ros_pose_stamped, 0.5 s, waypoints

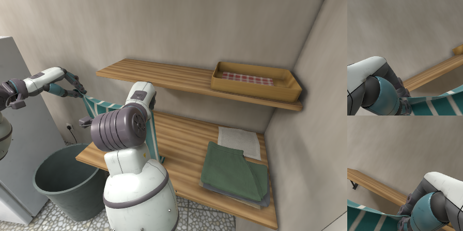R 679 -150 1202, 64 17 -75, 76 4 65, 0, tips 22 47 154, 32 62 155, 6 61 155. L 679 143 1203, 64 -20 -74, -75 5 -66, 0, tips 20 -49 154, 30 -64 155, 6 -63 154. Base. Camera 246 -394 1504, 78 26 -57, 33 -94 2
right_pose: {position: {x: 0.6791, y: -0.1504, z: 1.2016}, orientation: {x: 0.626, y: 0.695, z: 0.296, w: 0.192}}
right_gripper: {position: 0.0000}
right_thumb: {thumb_x: 0.0218, thumb_y: 0.0469, thumb_z: 0.1538}
right_index: {index_x: 0.0320, index_y: 0.0617, index_z: 0.1547}
right_middle: {middle_x: 0.0060, middle_y: 0.0608, middle_z: 0.1551}
left_pose: {position: {x: 0.6786, y: 0.1425, z: 1.2025}, orientation: {x: -0.618, y: 0.699, z: -0.307, w: 0.187}}
left_gripper: {position: 0.0000}
left_thumb: {thumb_x: 0.0200, thumb_y: -0.0495, thumb_z: 0.1543}
left_index: {index_x: 0.0298, index_y: -0.0644, index_z: 0.1554}
left_middle: {middle_x: 0.0059, middle_y: -0.0632, middle_z: 0.1542}
base: {forward: 0.0000, left: 0.0000, turn_left: 0.000}

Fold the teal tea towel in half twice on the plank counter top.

right_pose: {position: {x: 0.6791, y: -0.1504, z: 1.2776}, orientation: {x: 0.633, y: 0.699, z: 0.282, w: 0.177}}
right_thumb: {thumb_x: 0.0236, thumb_y: 0.0676, thumb_z: 0.1462}
right_index: {index_x: 0.0294, index_y: 0.0484, index_z: 0.1495}
right_middle: {middle_x: 0.0065, middle_y: 0.0546, middle_z: 0.1518}
left_pose: {position: {x: 0.6786, y: 0.1425, z: 1.2765}, orientation: {x: -0.627, y: 0.701, z: -0.292, w: 0.173}}
left_gripper: {position: 0.0003}
left_thumb: {thumb_x: 0.0234, thumb_y: -0.0723, thumb_z: 0.1455}
left_index: {index_x: 0.0288, index_y: -0.0484, index_z: 0.1491}
left_middle: {middle_x: 0.0058, middle_y: -0.0583, middle_z: 0.1515}
base: {forward: -0.0001, left: 0.0000, turn_left: 0.000}
